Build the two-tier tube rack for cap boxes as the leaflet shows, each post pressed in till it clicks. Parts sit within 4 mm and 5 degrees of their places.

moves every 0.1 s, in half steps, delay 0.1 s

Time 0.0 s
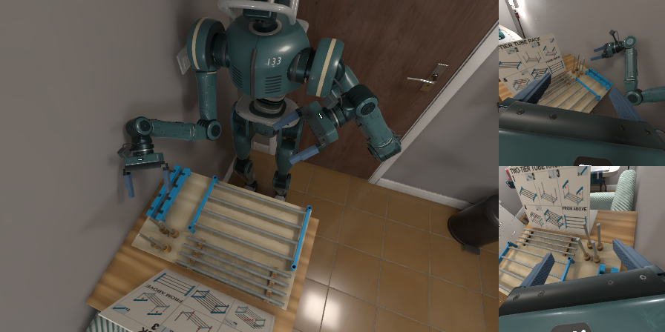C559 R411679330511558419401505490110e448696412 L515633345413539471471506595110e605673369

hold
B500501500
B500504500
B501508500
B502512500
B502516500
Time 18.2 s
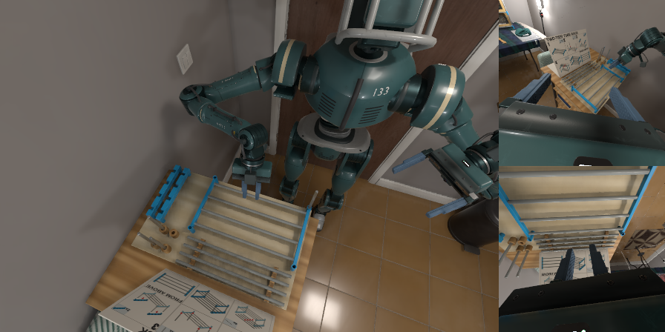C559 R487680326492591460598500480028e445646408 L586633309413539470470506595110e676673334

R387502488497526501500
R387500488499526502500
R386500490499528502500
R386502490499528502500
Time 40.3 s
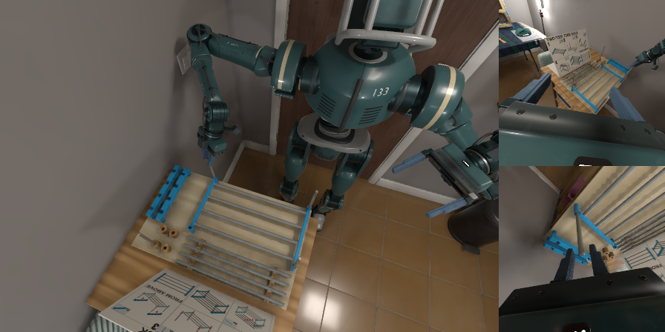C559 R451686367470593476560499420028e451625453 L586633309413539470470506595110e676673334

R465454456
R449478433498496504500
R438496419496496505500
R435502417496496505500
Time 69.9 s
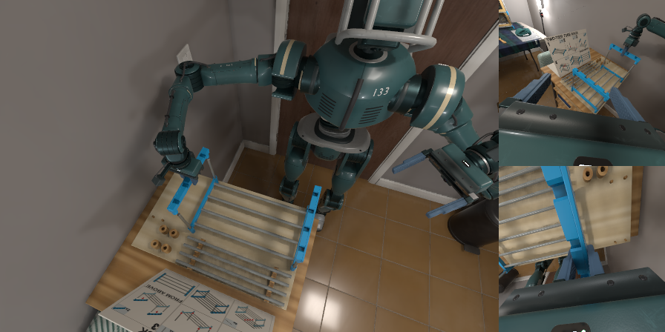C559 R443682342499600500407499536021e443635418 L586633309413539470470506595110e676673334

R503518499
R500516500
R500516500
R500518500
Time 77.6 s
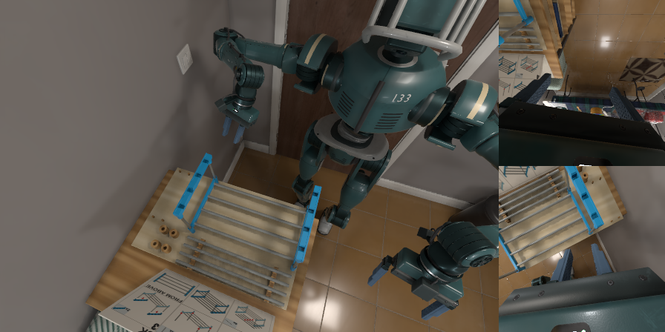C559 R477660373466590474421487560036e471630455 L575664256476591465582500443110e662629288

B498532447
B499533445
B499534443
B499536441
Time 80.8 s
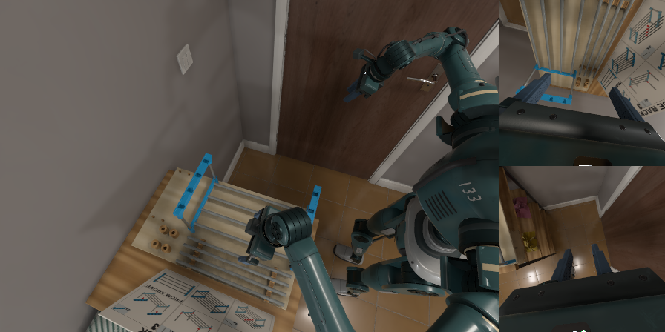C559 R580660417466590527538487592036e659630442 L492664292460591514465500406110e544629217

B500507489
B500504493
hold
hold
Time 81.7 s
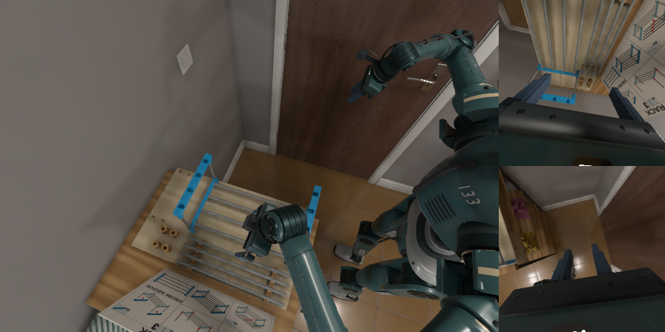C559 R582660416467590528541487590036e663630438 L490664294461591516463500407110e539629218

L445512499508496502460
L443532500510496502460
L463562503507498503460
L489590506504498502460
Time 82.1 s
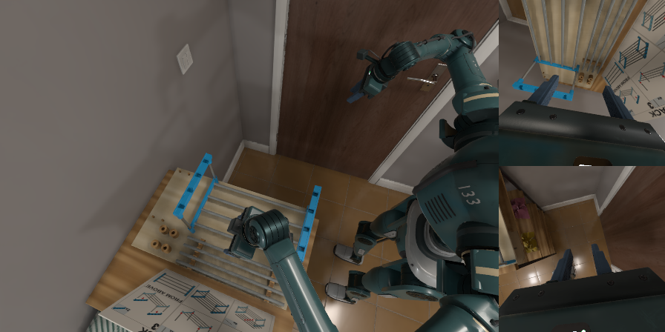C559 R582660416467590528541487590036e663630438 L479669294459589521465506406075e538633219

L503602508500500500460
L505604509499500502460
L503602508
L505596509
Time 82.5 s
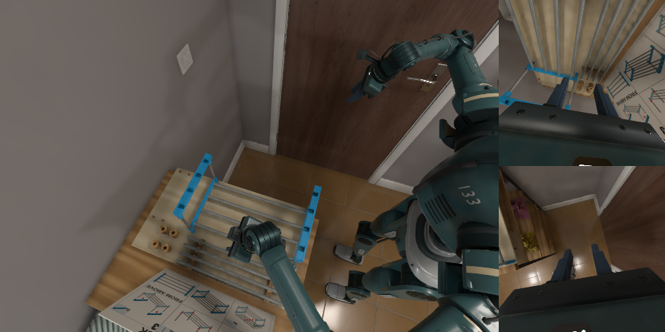C559 R582660416467590528541487591036e663630438 L479691296459589521466506406039e539641220

L504578506
L503564503
L501548503
L500536500
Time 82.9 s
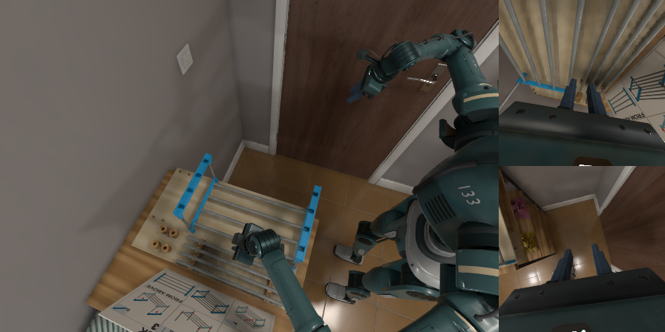C559 R582660416467590528541487590036e663630438 L479708297458589520466506406021e539647222

L500520500
hold
hold
hold
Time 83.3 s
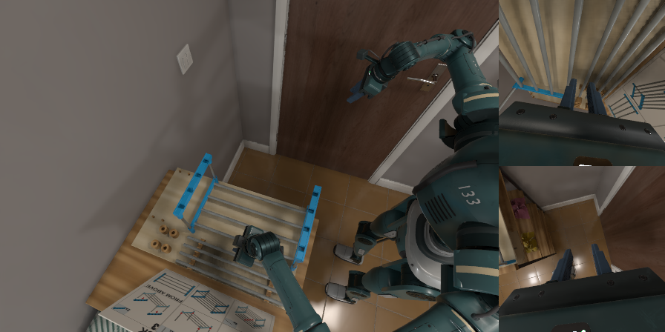C559 R582660416467590528541487590036e663630438 L479711297458589521466506406021e539648222

hold
hold
L500502500
hold
L500502500
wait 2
L497522492
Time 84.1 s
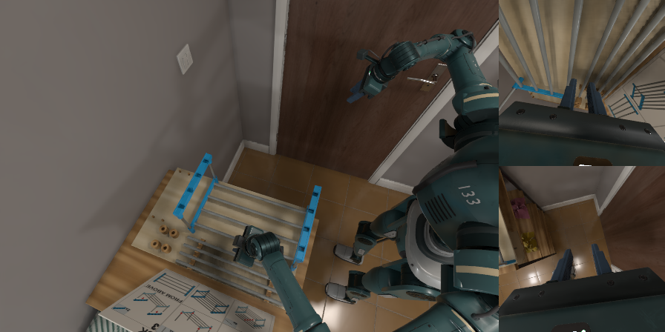C559 R582660416467590528541487590036e663630438 L479712297458589521466506406021e539648222

L494542484
L492554479
L492556479
L495550487
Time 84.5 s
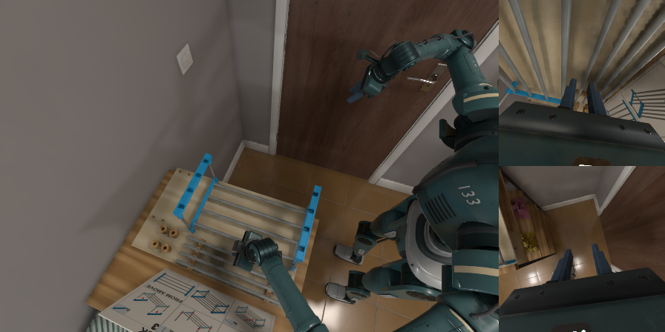C559 R582660416467590528541487591036e663630438 L478719294458589520466506406021e540651222

L498540495
L500536500
L502532501
L502524501
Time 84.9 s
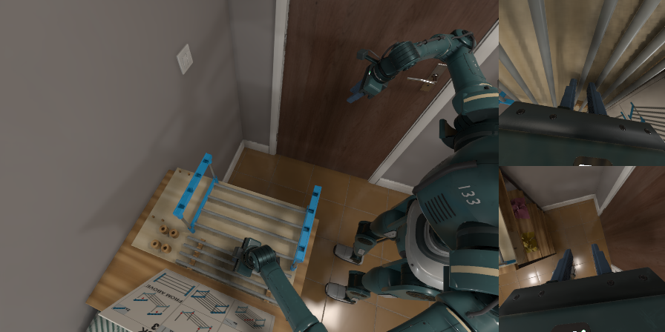C559 R582660416467590528541487590036e663630438 L477730293458589521466506406021e540656224

L500516500
hold
L500502500501502498500
L499500502501502498479
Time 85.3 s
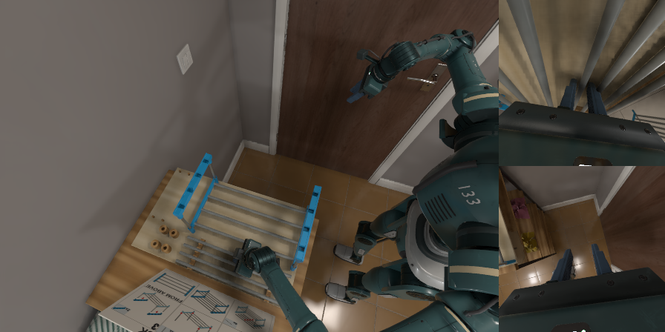C559 R582660416467590528541487590036e663630438 L477733293458589520466506406021e540657224

L500500500500500500500
hold
L500500500
L500496500
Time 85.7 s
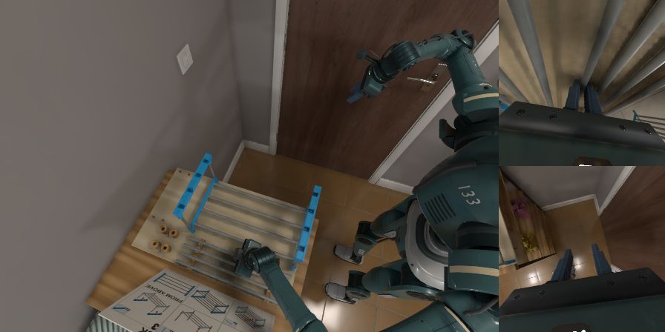C559 R582660416467590528541487590036e663630438 L477733293459589521466506406010e540657224

L500480500
L498460499
L498438495
L498422490e499460478
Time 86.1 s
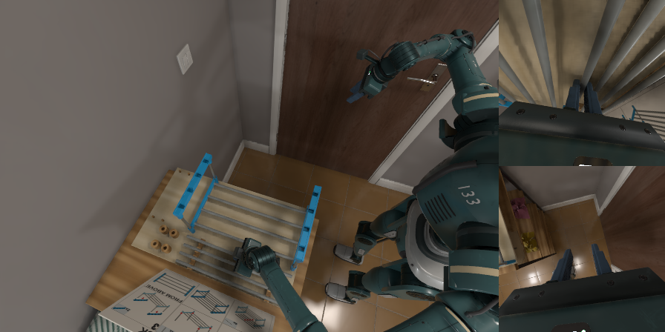C559 R582660416467590528541487590036e663630438 L477729293459589521466506406010e540655223

L496406489e500454476
L496398489
L497394492497500501500
L498394495
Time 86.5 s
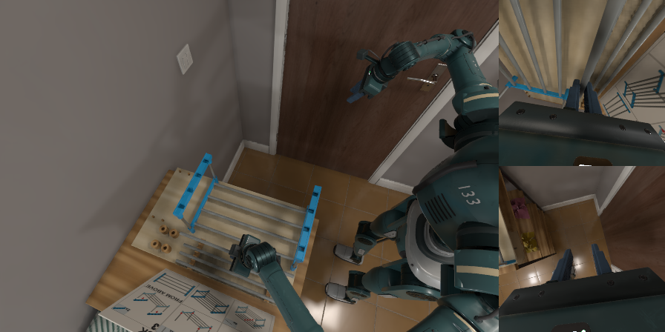C559 R582660416467590528541487590036e663630438 L476709290459589521465506406010e540646218

L499394497496498500500
L498394499495498502500
L504400515495500502500
L510410531496500500500
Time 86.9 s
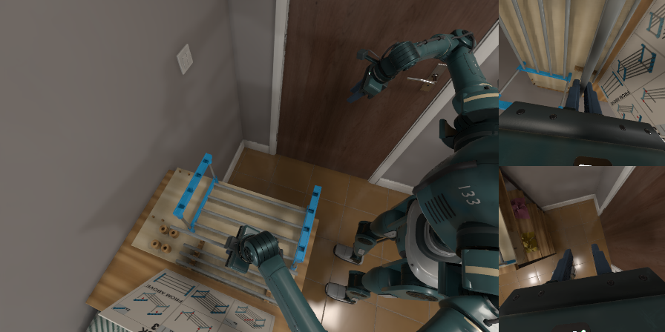C559 R582660416467590528541487590036e663630438 L476685290458589518466503406010e540637216

L522444558
L530474584498500499500
L535494597
L536502600499500497500e473490578
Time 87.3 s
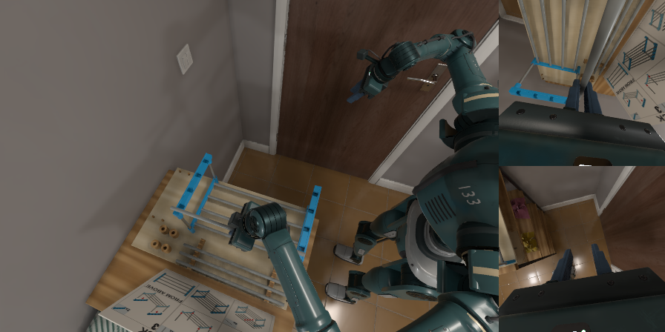C559 R582660416467590528541487590036e663630438 L482671304458589516466501406010e534632230

L537506601
L537504601
L537504601501500498500
L536504598
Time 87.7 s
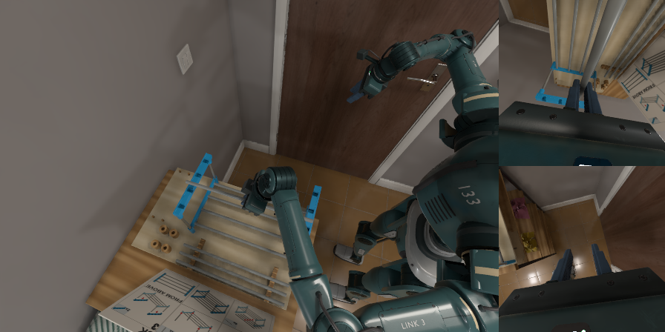C559 R582660416467590528541487590036e663630438 L489672324459590515466501406010e530631244

L534504593
L530506580498500499500
L519514550
L507520519
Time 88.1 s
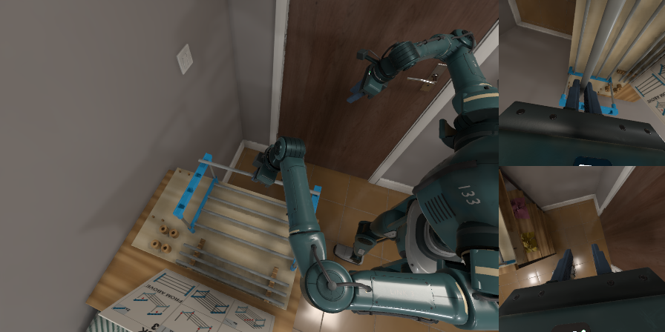C559 R582660416467590528541487590036e663630438 L497674344461591515466500406010e530631263

L501516503
hold
hold
hold
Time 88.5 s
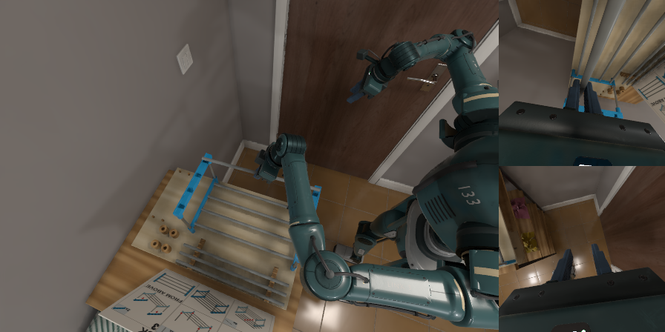C559 R582660416467590528541487591036e663630438 L498677347461591515466500406010e530632265

L502508501501500498500
L504518502499502497500
L502522501
L502518501
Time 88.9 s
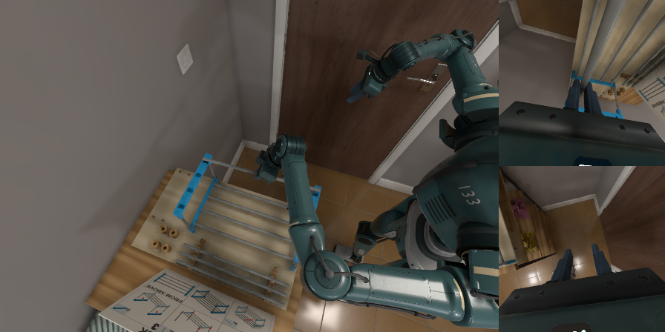C559 R582660416467590528541487590036e663630438 L498679347462591515466501406010e530633265

L498514499
L496512500
L495510502
L497508503502500501500
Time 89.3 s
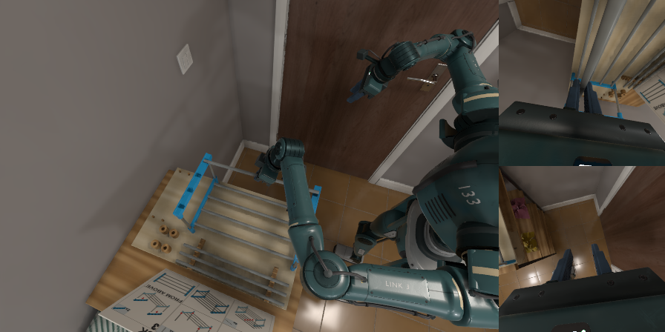C559 R582660416467590528541487590036e663630438 L497682347462591514465500406010e530635266

L499510502503500503500
L500512500502500505500
L500512500
L503510499
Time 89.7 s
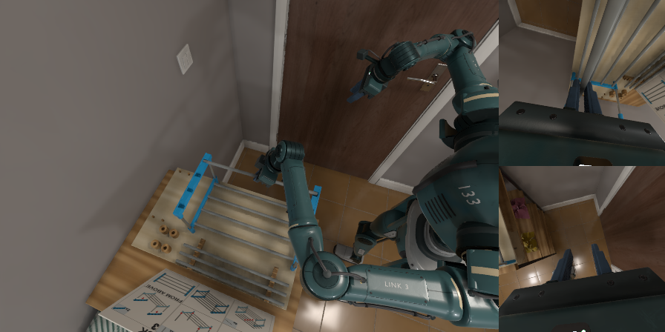C559 R582660416467590528541487590036e663630438 L497684348459590516466501406010e530636265

L503506499
hold
hold
L500502500500500500513
hold
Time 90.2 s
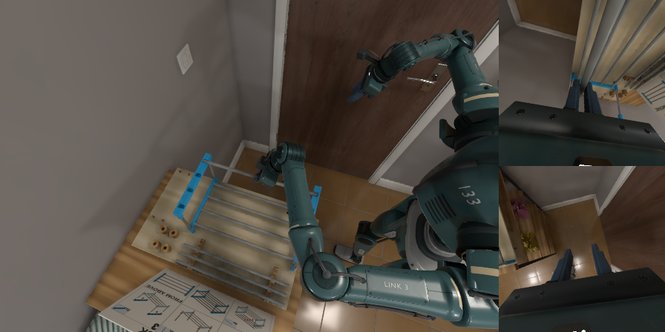C559 R582660416467590528541487590036e663630438 L497685348459590516466501406010e530636265

L500502500
hold
L500488500
L500468500
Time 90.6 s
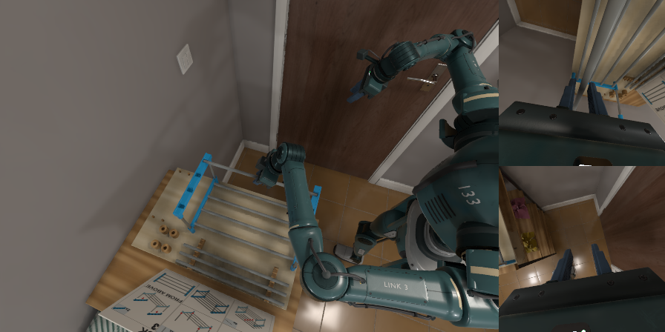C559 R582660416467590528541487590036e663630438 L497686348459590516466501406023e530637265

L497446497
L496426489
L488436464500500500497
L474466427
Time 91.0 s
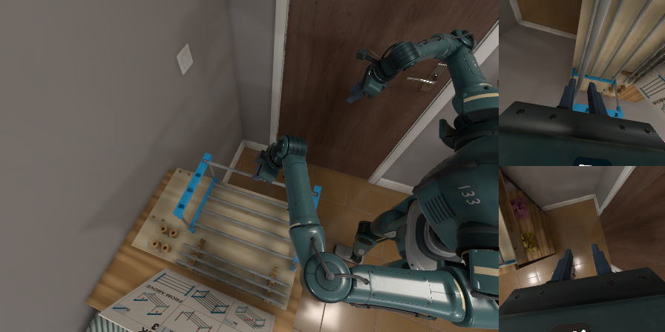C559 R582660417467590528541487590036e663630438 L497675347459590516465501406023e530631264

L463492404
L460500396497500501500
L462502397
L463500397
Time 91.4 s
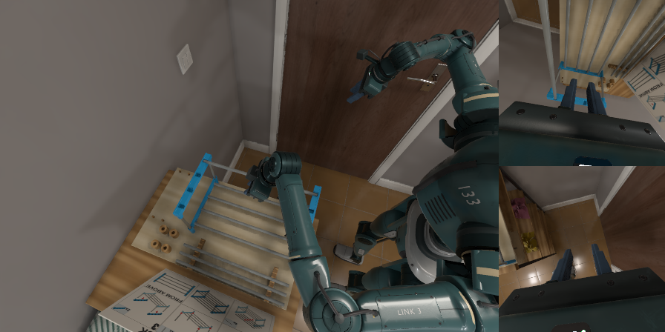C559 R582660416467590528540487591036e663630438 L489670325458589515465500406020e531630242

L463500397
L463502399
L463518404499500502500
L468544412
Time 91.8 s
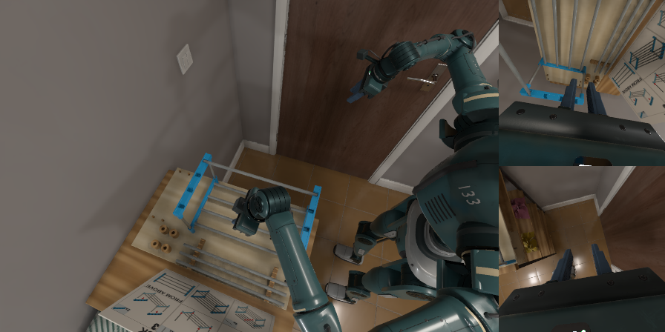C559 R582660416467590528541487591036e663630438 L481670305458589515465500406020e534631228

L475572434497498501500
L487592466
L495604487
L500606496
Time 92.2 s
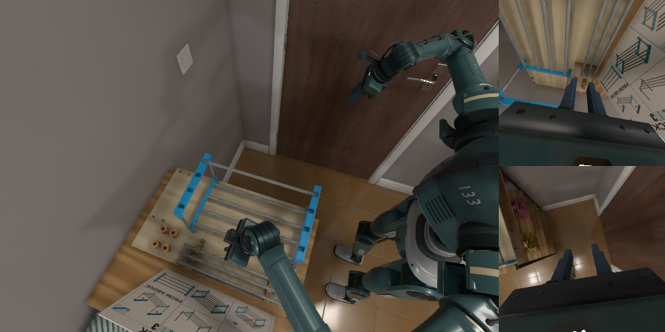C559 R582660416467590528541487590036e663630438 L476685291457589514466498406020e539636219

L500594500
L500578500
L502558501
L502544501
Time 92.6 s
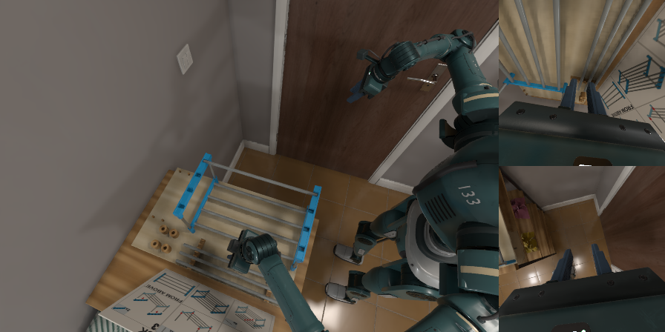C559 R582660416467590528541487590036e663630438 L476707290457589514466498406020e539645220

L500528500
L500512500
hold
hold
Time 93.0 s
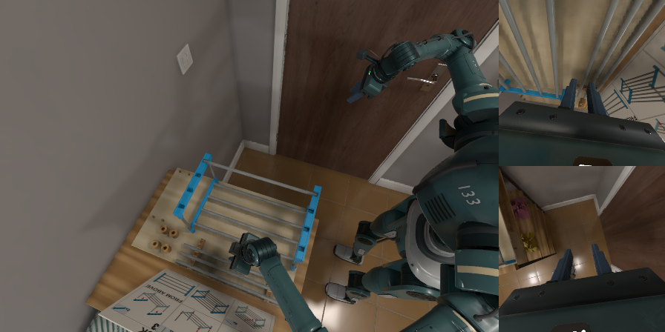C559 R582660416467590528541487590036e663630438 L476712290457589514466498406020e539647221

L497520492
L496542485
L495554482
L492556483
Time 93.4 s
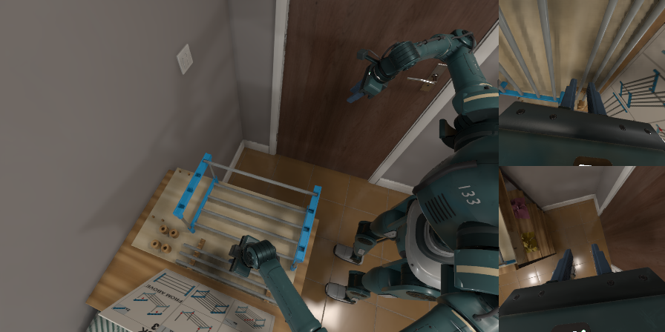C559 R582660416467590528541487591036e663630438 L475717288457589514466498406020e540648221

L494550489
L498540495502500501500
L501534498
L501532498
